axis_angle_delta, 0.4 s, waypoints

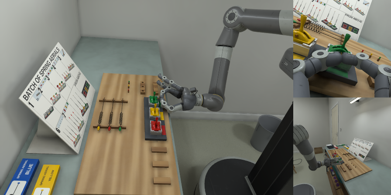R 605 -168 60, 100 -2 3, -3 -94 34, 0, tips 0 -12 157, 30 112 168, 0 7 159, -30 117 164. Base. Camera 795 675 708, -12 -79 -60, -99 8 8

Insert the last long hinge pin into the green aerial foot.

gripper: 0.4; thumb: 0.0 -0.5 0.0; index: 0.0 0.2 -0.1; middle: 0.0 0.6 0.0; ring: 0.0 0.1 0.0
base: 0.0 0.0 0.0
